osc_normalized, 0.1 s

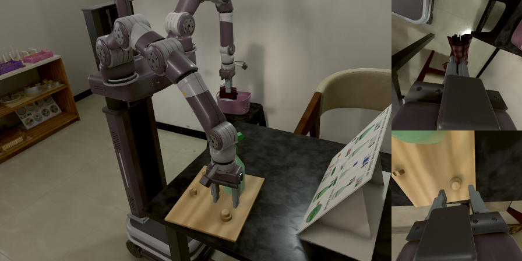R 543 -301 830, 0 0 -100, 99 13 0, 53. L 118 479 809, 0 -1 -100, -18 98 -1, 8. Base. Camera 926 -914 1488, -53 69 -49, 82 56 -10

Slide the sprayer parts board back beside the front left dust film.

[0.000, 0.000, 0.000, 0.000, 0.000, 0.000, -0.14, -0.001, 0.004, -0.001, 0.000, 0.000, 0.000, 0.88, 0.000, 0.000, 0.000]
